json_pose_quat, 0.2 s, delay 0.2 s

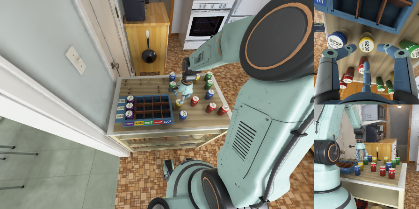R 426 21 129, 0 0 -100, 96 -26 0, 57, tips 0 -36 146, 32 19 147, -31 18 146. Base. Head -4 58. Camera 41 205 684, 53 -4 -85, -7 -100 0
{"arm": {"position": [0.426, 0.021, 0.129], "rotation": [0.000, -0.795, -0.607, -0.001], "gripper": 0.057, "thumb": [0.000, -0.036, 0.146], "index": [0.032, 0.019, 0.147], "middle": [-0.031, 0.018, 0.146]}, "base": [0.000, 0.000, 0.000], "head": [-0.071, 1.012]}

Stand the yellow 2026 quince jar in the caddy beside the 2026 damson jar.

{"arm": {"position": [0.425, 0.024, 0.105], "rotation": [0.000, -0.798, -0.603, -0.001], "gripper": 0.051, "thumb": [0.000, -0.031, 0.146], "index": [0.028, 0.016, 0.147], "middle": [-0.027, 0.016, 0.146]}, "head": [-0.073, 1.010]}
